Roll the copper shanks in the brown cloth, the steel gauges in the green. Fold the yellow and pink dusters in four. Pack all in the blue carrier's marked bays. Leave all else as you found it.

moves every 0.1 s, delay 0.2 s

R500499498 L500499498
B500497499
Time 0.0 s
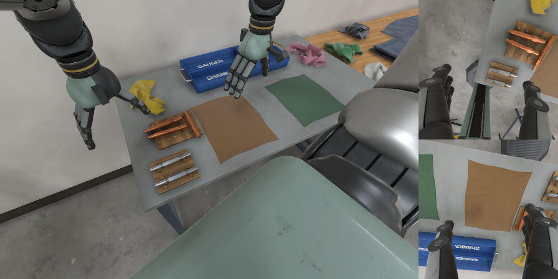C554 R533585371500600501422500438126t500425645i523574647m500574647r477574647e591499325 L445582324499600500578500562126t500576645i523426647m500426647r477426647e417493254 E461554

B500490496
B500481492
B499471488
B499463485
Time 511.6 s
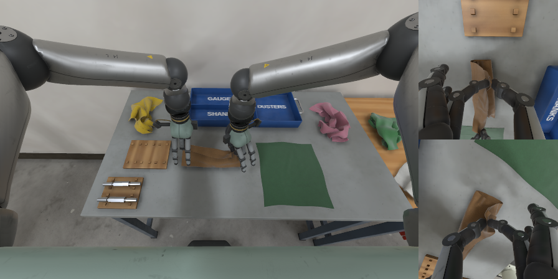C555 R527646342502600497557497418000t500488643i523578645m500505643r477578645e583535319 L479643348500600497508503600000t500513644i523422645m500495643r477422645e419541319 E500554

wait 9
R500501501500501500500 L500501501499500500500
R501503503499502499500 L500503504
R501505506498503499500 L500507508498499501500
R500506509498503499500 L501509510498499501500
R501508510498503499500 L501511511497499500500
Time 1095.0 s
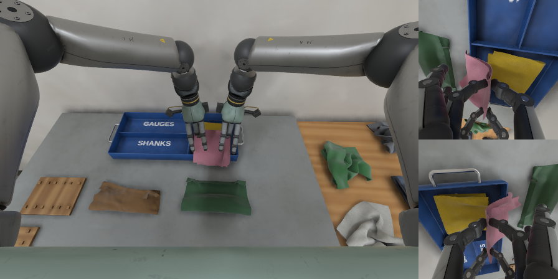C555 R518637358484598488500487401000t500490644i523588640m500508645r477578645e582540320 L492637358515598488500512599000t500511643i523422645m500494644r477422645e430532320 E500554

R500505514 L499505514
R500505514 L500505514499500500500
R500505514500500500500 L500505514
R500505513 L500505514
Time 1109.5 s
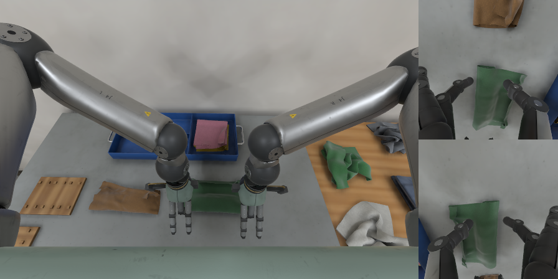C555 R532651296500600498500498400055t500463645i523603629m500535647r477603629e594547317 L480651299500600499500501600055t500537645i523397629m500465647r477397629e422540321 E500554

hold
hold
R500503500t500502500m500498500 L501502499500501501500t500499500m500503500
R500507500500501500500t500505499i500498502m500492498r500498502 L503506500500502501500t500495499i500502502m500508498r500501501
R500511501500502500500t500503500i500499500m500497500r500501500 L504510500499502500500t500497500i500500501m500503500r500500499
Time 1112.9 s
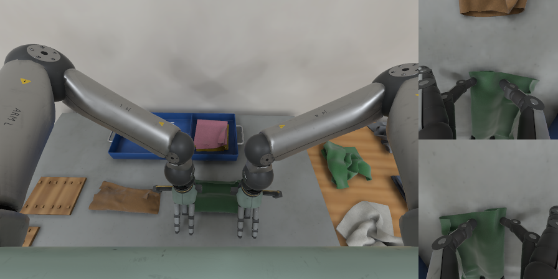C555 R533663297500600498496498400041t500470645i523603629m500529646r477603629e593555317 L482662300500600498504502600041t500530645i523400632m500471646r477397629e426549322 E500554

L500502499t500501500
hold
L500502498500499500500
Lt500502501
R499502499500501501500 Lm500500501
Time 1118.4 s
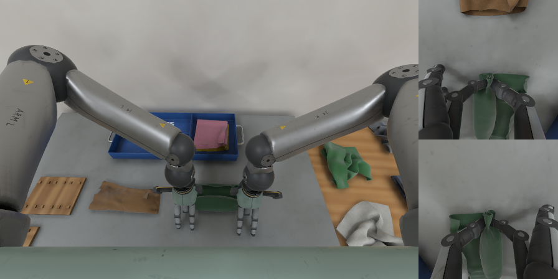C555 R532663297499600499495499400002t500487643i523593637m500507644r477593637e594555317 L483662299499600499504501600001t500512643i523418643m500493643r477415643e427549322 E500554

Rt500517492i500501499m500476486 Lt500483492m500522488
Ri500502499
Rt500518492m500475486r500501499
hold
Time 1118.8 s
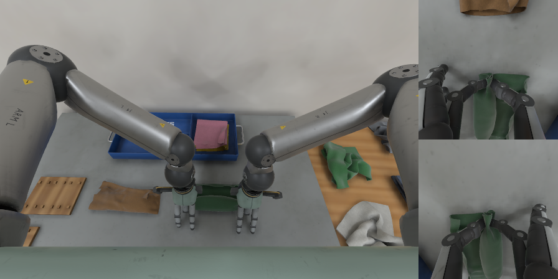C555 R532663297499600499495499400001t500488643i523586642m500506644r477588641e594555317 L483662299499600499504501600001t500512643i523422645m500493643r477416643e427549322 E500554

hold
hold
hold
R500498499500499499500 L500498499r500495497
R500496499 L500496499500500499500e499495500
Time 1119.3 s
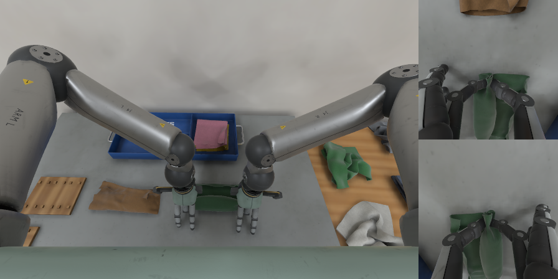C555 R532663297499600499495499400001t500488644i523589640m500507644r477584643e594555317 L483662299499600499504501600001t500512643i523422645m500493643r477416643e427549322 E500554

R499494499t500518491 L500494499
R499492499501500500500m500474485 L500492498
R499491499 L501491498501500500500
R499491499 L501491499
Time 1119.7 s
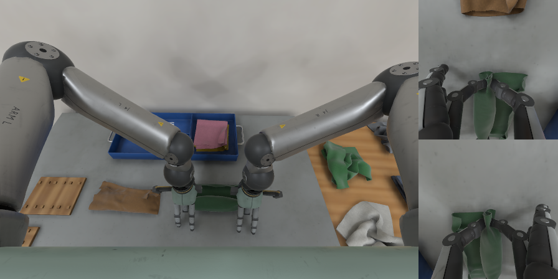C555 R532661297500600499496499400001t500488644i523589640m500507644r477584643e593554317 L483661299500600499504501600001t500511643i523422645m500493643r477412641e426548322 E500554

R499492499 L501492499
R499492499 L501492499
R498493499 L501494499
R499495499 L500495499
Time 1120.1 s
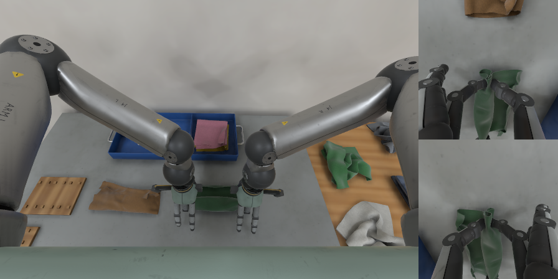C555 R532658297500600499496499400001t500488644i523589640m500507644r477584643e593552317 L483657299500600500504500600001t500511643i523422645m500493643r477411640e426545322 E500554

L500497499
hold
R500499499
hold
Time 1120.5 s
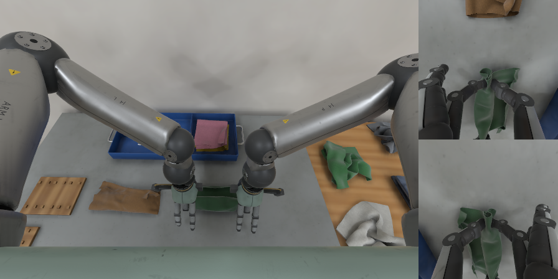C555 R532656297500600499496499400001t500488644i523589640m500507644r477584643e593551317 L484656299500600500504500600001t500512643i523422645m500493643r477411640e426544322 E500554

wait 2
R500497499 L499496499
R500494500 L500493500
R500490501 L500490501500499500500
R500487501 L500488501
R499485501 L500485501
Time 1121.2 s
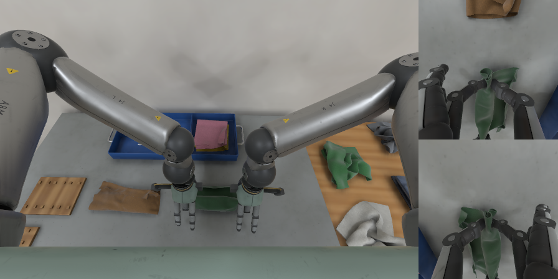C555 R531655297500600499496499400001t500488644i523589640m500507644r477584643e593550317 L484654299500600500504500600001t500512643i523422645m500493643r477411640e426543322 E500554

R499485502500499500500 L499484501
R499485503 L499486502
R499486503 L500487502500499500500
R499487504 L499486503
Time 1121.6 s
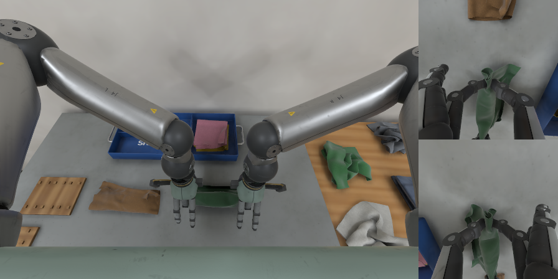C555 R531649298500600499497499400001t500488644i523589640m500507645r477584643e594545317 L483649300500600500503500600001t500512643i523422645m500493643r477411640e425539321 E500554

R499487505500499499500 L499486504
R499487505 L499487504500499500500
R499487505e502488498 L498488504
R500490503e503490498 L498491503
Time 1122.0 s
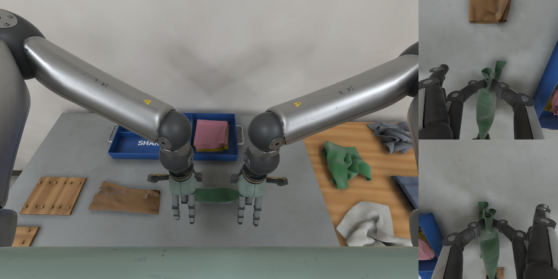C555 R531644301500600499498499400001t500488644i523589640m500507645r477584643e594541316 L483643302500600500502500600001t500512643i523422645m500493643r477411640e423535320 E500554

R500494502e502495498 L499494501
R499497501500499500500e502498499 L500496500e500495499
hold
R500498499
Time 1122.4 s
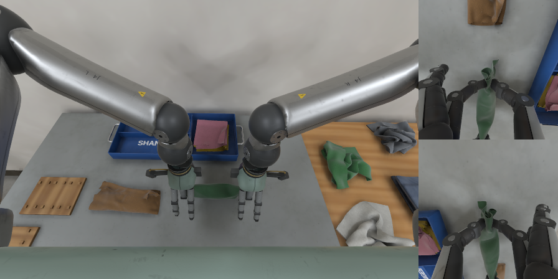C555 R531640303501600499498499400001t500488644i523589640m500507645r477584643e594537315 L483640304500600499502501600001t500512643i523422645m500493643r477411640e421532319 E500554

hold
hold
hold
hold
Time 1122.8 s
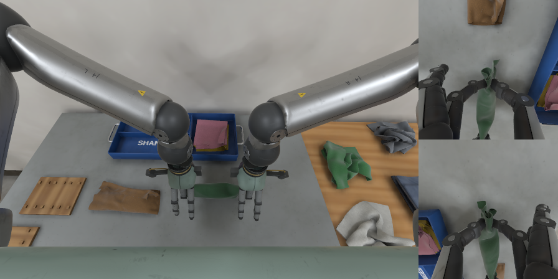C555 R531640303501600499499499400001t500488644i523589640m500507645r477584643e594537315 L483639304500600499502501600001t500512643i523422645m500493643r477411640e422531319 E500554

hold
hold
hold
hold
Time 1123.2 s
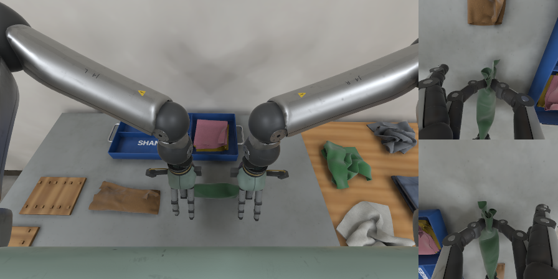C555 R531640303501600499499499400001t500488644i523589640m500507645r477584643e594537315 L483639304500600499502501600001t500512643i523422645m500493643r477411640e422531319 E500554

hold
hold
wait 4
R500499503 L500499503
R500498507 L500498507
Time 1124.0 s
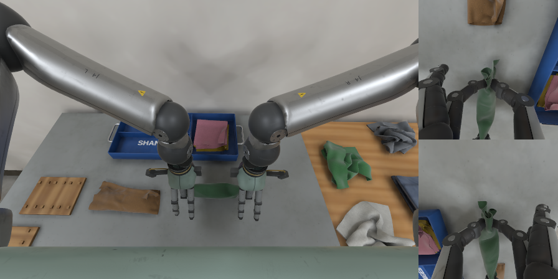C555 R531640303501600499499499400001t500488644i523589640m500507645r477584643e594537315 L483639304500600499502501600001t500512643i523422645m500493643r477411640e422531319 E500554

R500498513 L499498512
R500498518501500501500 L499498517
R501498520 L499498521500499500500
R501498521 L500498521
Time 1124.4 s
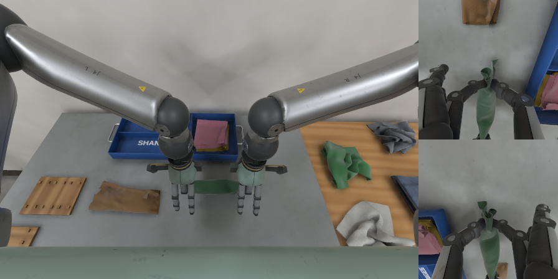C555 R531640308501600499499499400001t500488644i523589640m500507645r477584643e595537315 L483639308500600499502501600001t500512643i523422645m500493643r477411640e421531319 E500554

R500498521 L500498520
R499498520 L499498520
R499498520 L499498520
R500498521 L499499520
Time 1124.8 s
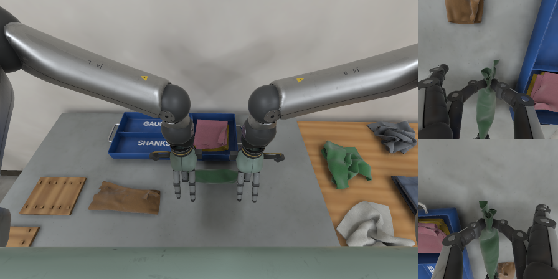C555 R531640317500600500499500400001t500488644i523589640m500507645r477584643e597537314 L483639318500600499501501600001t500512643i523422645m500493643r477411640e420531318 E500554

R500498521e497497501 L500499520501499500500e503498500
R500499519500499500500e496496501 L500499518e504496500
R500498514 L500498514e504500501
R500498509 L499498509e502502501
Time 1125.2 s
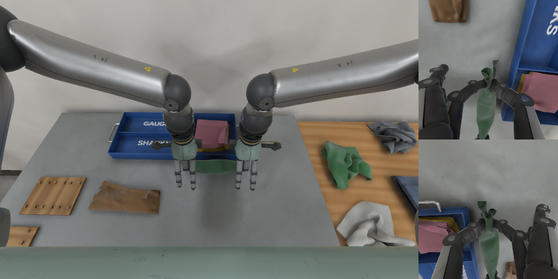C555 R531639327500600500499500400001t500488644i523589640m500507645r477584643e596536314 L483639327500600499500501600001t500512643i523422645m500493643r477411640e420530318 E500554

hold
R500499500
L500498499
hold
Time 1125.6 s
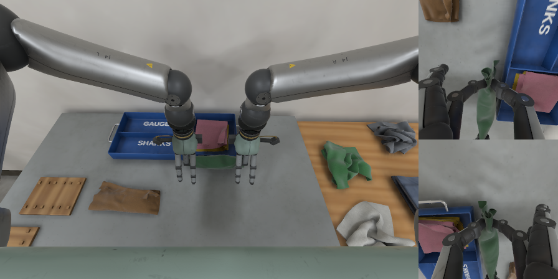C555 R531640330500600499500499400001t500488644i523589640m500507645r477584643e595536315 L483639330500600499500501600001t500512643i523422645m500493643r477411640e421530318 E500554

hold
hold
B500503500
B500513500
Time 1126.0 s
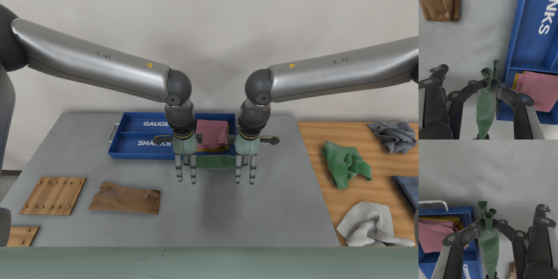C555 R531639330500600500500500400001t500488644i523589640m500507645r477584643e595536315 L483639331500600499500501600001t500512643i523422645m500493643r477411640e421530318 E500554

B500525500
B500537500
B499547501
B499555501
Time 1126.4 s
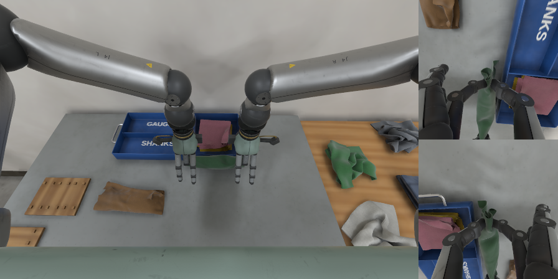C555 R530640330499600500500500400001t500488644i523589640m500507645r477584643e594536315 L482639330499600499500501600001t500512643i523422645m500493643r477411640e420530318 E500554

B499561501
B500563500
B500564500
B499561500
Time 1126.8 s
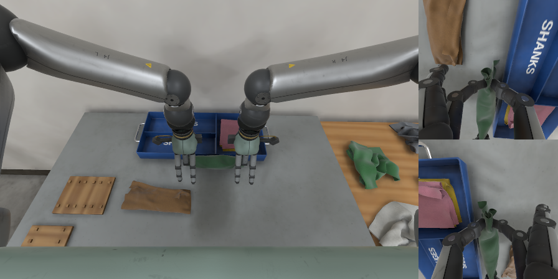C555 R531639330500600500500500400001t500488644i523589640m500507645r477584643e598536315 L483639331500600500500500600001t500512643i523422645m500493643r477411640e424530318 E500554

B499555501
B500549501
B500540501
B500529500
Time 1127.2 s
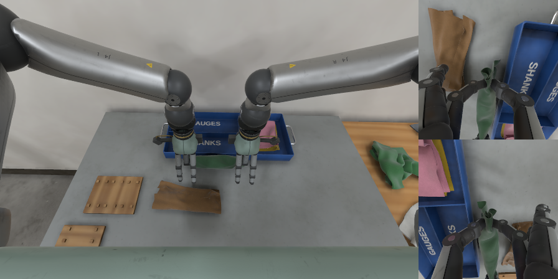C555 R531639330500600500500500400001t500488644i523589640m500507645r477584643e599536315 L483639331500600499500501600001t500512643i523422645m500493643r477411640e425530318 E500554

B500517500
hold
hold
hold
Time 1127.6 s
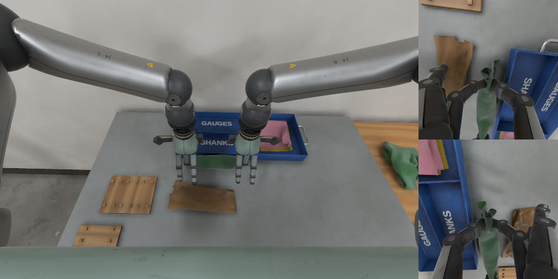C555 R532639330500600500500500400001t500488644i523589640m500507645r477584643e597536315 L484639331500600499500501600001t500512643i523422645m500493643r477411640e423530318 E500554

hold
hold
hold
hold
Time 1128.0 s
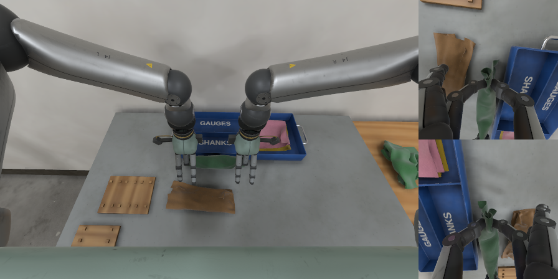C555 R531640330500600500500500400001t500488644i523589640m500507645r477584643e594536315 L483639331500600499500501600001t500512643i523422645m500493643r477411640e420530318 E500554

hold
hold
L500499499
R500499499
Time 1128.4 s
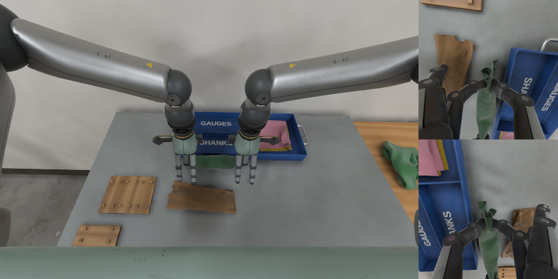C555 R531639330500600500500500400001t500488644i523589640m500507645r477584643e595536315 L483639331500600499500501600001t500512643i523422645m500493643r477411640e421530318 E500554

hold
R500499501 L500499501
R501499503 L502499504500501500500
R503499507500501500500 L503499509
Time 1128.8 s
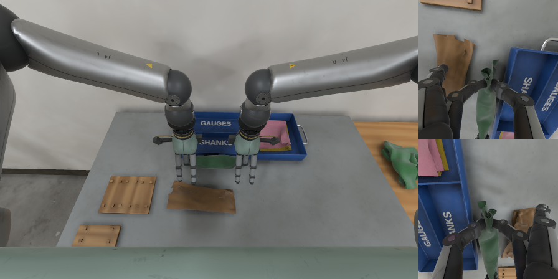C555 R531640331500600500500500400001t500488644i523589640m500507645r477584643e595536315 L483639331500600499500501600001t500512643i523422645m500493643r477411640e421530318 E500554

R504499511500502500500 L503499513500501500500
R504499514 L504499515500502500500
R504500515500501500500 L504499517
R504500515500501500500 L503499518501501500500
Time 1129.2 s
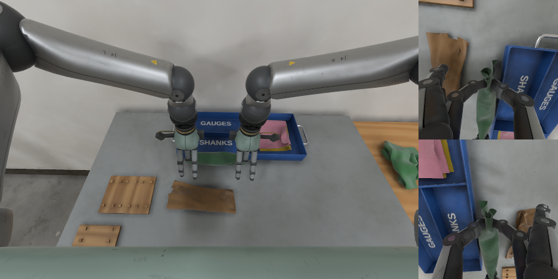C555 R532640335500600499498499400001t500488644i523589640m500507645r477584643e595536315 L484639336500600499502501600001t500512643i523422645m500493643r477411640e422531319 E500554

R503500515500501500500 L502500517501501500500
R501499514 L501500515
R500499513 L500499514
R499499513 L499499514
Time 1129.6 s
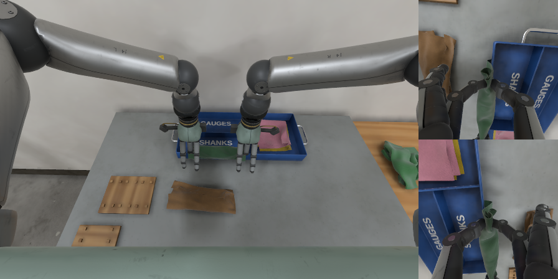C555 R534641342500600499497499400001t500488644i523589640m500507645r477584643e594537315 L486640344500600499503501600001t500512643i523422645m500493643r477411640e426532319 E500554

R499499514 L499499514
R500500514 L500499514
R500500513 L500499514
R500499513 L499500513
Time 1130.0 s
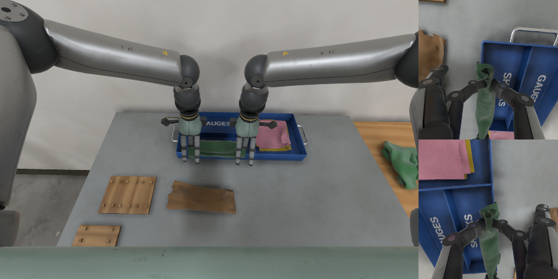C555 R534641349500600499497499400001t500488644i523589640m500507645r477584643e592537316 L486640350500600499503501600001t500512643i523422645m500493643r477411640e428533320 E500554

R500499514 L499500513
R500500514 L499500513
R499500513 L499499514
R499499513 L499500514
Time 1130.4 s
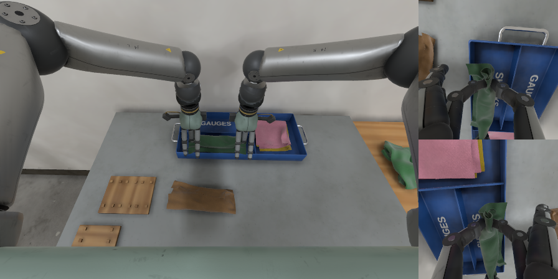C555 R534642355500600499497499400001t500488644i523589640m500507645r477584643e589538317 L486641357500600499503501600001t500512643i523422645m500493643r477411640e431534321 E500554

R500499514e490499503 L500500513
R500500514 L500500513
R500500514 L499500514
R500500514 L499500514
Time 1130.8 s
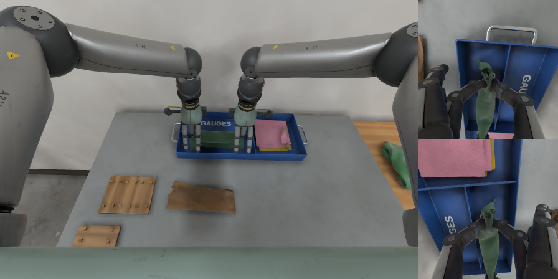C555 R534642362500600499497499400001t500488644i523589640m500507645r477584643e585539318 L486642363500600499503501600001t500512643i523422645m500493643r477411640e434535321 E500554

R500500513 L499500513
R500501513 L499500513
R499501513 L500501513
R500501513 L499502513
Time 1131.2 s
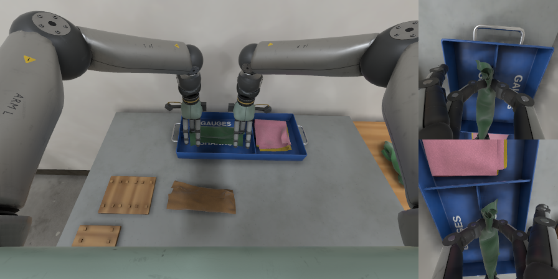C555 R534643368500600499497499400001t500488644i523589640m500507645r477584643e581539320 L486643370500600499503501600001t500512643i523422645m500493643r477411640e438537322 E500554

R500502513 L499502513
R500505511 L500504512500501500500
R499508509499500500500 L500508509499501500500
R500511507 L500511507499500500500
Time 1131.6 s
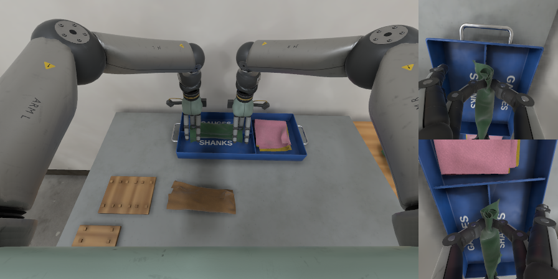C555 R534645375500600499497499400001t500488644i523589640m500507645r477584643e576541321 L486644376500600499503501600001t500512643i523422645m500493643r477411640e443540322 E500554

R500512506499500500500 L500512505499500500500
R500512505498500500500 L499512505498500500500
R499511506 L499511506
R500509509499501500500 L499510508499500500500
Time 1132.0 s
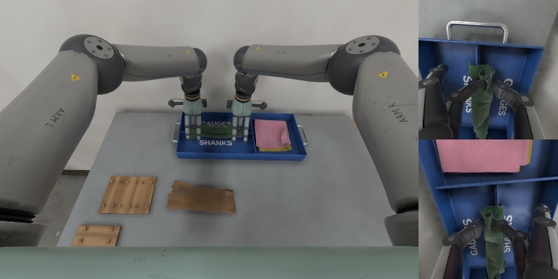C555 R534650378500600496497496400001t500488644i523589640m500507645r477584643e570546322 L486650380500600496504504600001t500512643i523422645m500493643r477411640e450545322 E500554

R500507510499501500500 L499507510499500500500t500483492
R500506511 L500505511
R500504511 L500504510
R499501506 L500501506m500523488
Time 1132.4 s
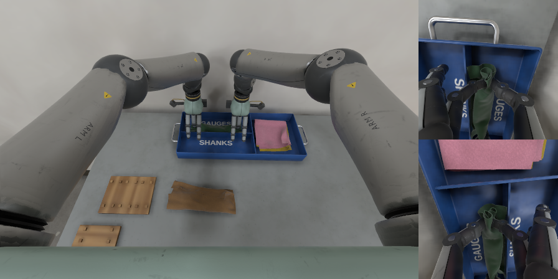C555 R534655383500600494496494400001t500488644i523589640m500507645r477584643e561552323 L486654385500600494504506600001t500511643i523422645m500493643r477411640e459553321 E500554

R499500500
L499498497501500500500
Lt500482491m500523487
hold
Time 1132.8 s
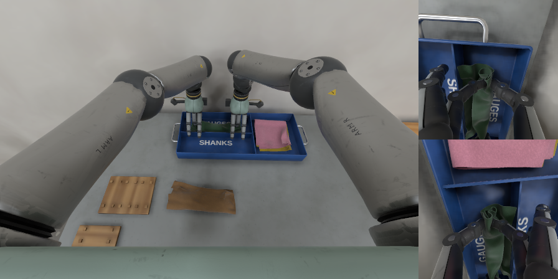C555 R534656386500600494496494400001t500488644i523589640m500507645r477584643e555555322 L486655388500600494504506600001t500511644i523422645m500493643r477411640e466560319 E500554

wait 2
L498499496
R501498496 L497498494
hold
R500498496
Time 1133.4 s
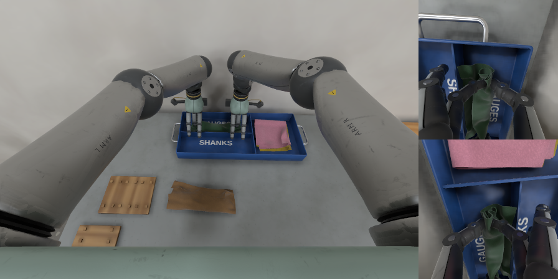C555 R534656386500600494496494400001t500488644i523589640m500507645r477584643e555555322 L486655388500600494504506600001t500511644i523422645m500493644r477411640e466559319 E500554

hold
hold
hold
R501500496 L498500496
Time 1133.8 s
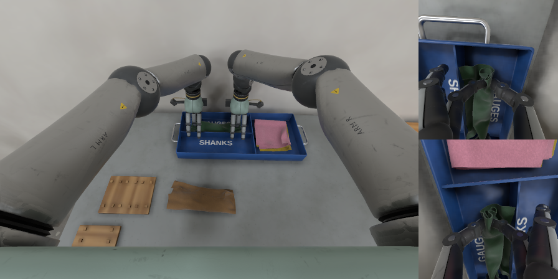C555 R534656386500600494496494400001t500488644i523589640m500507645r477584643e556555322 L486655387500600494504506600001t500511644i523422645m500493644r477411640e464558320 E500554

R501502495 L498502494
R501503494500499500500 L498503493
R500503494t500516492m500476486 L498503494t500483492m500523488
R500501496t500514494m500480490 Lt500484492m500521489
R500500497t500513495m500482491
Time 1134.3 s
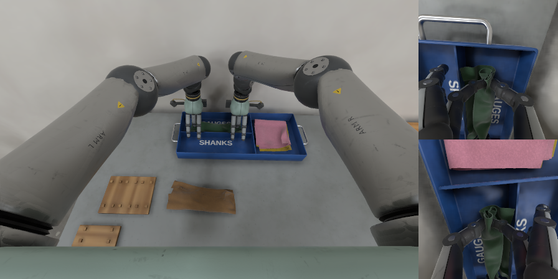C555 R534657385500600494497494400001t500488644i523589640m500507645r477584643e557555322 L486656387500600494504506600001t500511644i523422645m500493644r477411640e463558320 E500554

Rt500509496i500503497m500487494 Lt500488495i500494497m500515493r500496497
Rt500502499i500508494m500498499r500511493 Lt500497499i500483491m500502500r500492494
Rt500495501m500508502r500517487 Lt500505501i500480488m500492503
Rt500494501i500514488m500509502r500515489 Lt500506501i500484489m500491503r500487489
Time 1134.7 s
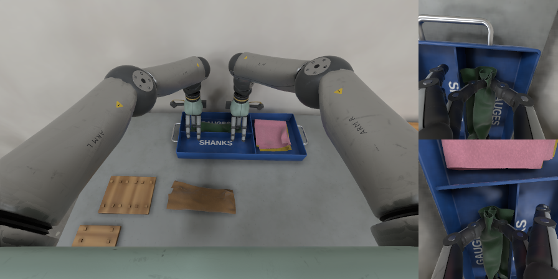C555 R534657384500600494497494400001t500488644i523589640m500507645r477584643e558555323 L485657386500600494504506600001t500512644i523421644m500493644r477411640e463558320 E500554

Rt500494501i500511491m500509501 Lt500507501i500489491m500491502
Ri500509492m500504500r500507494 Lt500504501m500496501r500491492
Rt500499500i500504496m500501500 Lt500501500m500499500r500493494
Rt500498500i500503497m500501500r500503497 Lt500501500m500499500r500496496
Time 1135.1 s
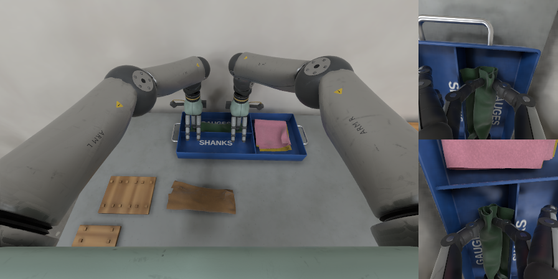C555 R534657384500600494497494400013t500484645i523598633m500515647r477598633e558555323 L485657386500600494504506600013t500516645i523401632m500485647r477403634e463558320 E500554

Rt500498500i500502498m500502500 Lt500502500m500498500r500496496
Ri500502498r500503497 Lr500499499
Ri500503498 Lt500502500
Rt500498500m500502500
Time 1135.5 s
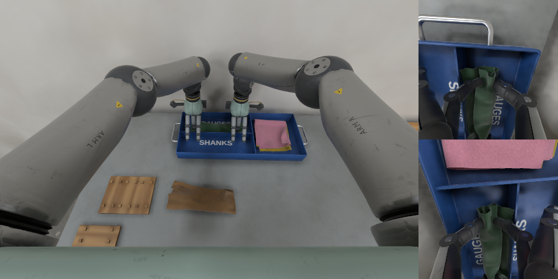C555 R534657384500600494497494400018t500481645i523599632m500517647r477600631e558555323 L485657386500600494504506600017t500518645i523397629m500483647r477398630e463558320 E500554

Rt500497500i500504496m500502500 Lt500503500m500498500
R500497497t500498500i500502498 L498497496t500501500m500499500
R501491497t500497500m500502500 L498491496t500503500m500497500
R501485497t500498500 L498486497t500501500m500499500
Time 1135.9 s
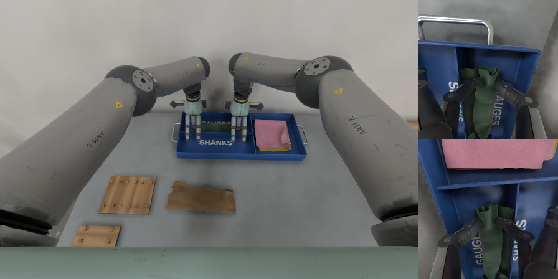C555 R534657384500600494497494400022t500480645i523601630m500519647r477600631e558555323 L485657386500600494504506600021t500520645i523397629m500482647r477397629e463558320 E500554

R501482497501500500500t500497500m500503500 L499482497501500500500t500503500m500497500
R501481497t500499500m500502500 L499480496t500501500m500499500
R501481496501500500500t500498500m500503500 L497481495501499500500t500503500m500497500
R500482494502500500500m500501500 L497483493501499500500t500501500m500499500e490494502
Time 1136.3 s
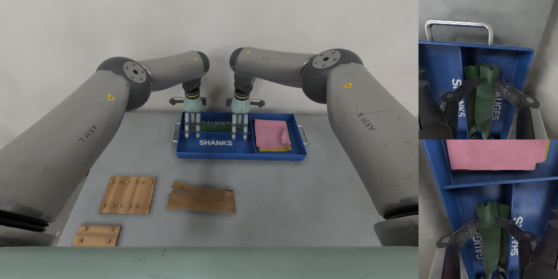C555 R534652384500600495497495400026t500477645i523602629m500521647r477600631e561551323 L485652386500600495504505600025t500522645i523397629m500479647r477397629e460553321 E500554

R500483491t500497500m500503500 L497483491t500504500m500496500
R500483489501500500500t500498500m500501500 L497484488501500500500t500501500m500499500
R500484487501500500500t500497500m500503500 L497484486502500500500t500504500m500496500
R500485486502500500500t500499500m500501500 L497485486t500501500m500499500
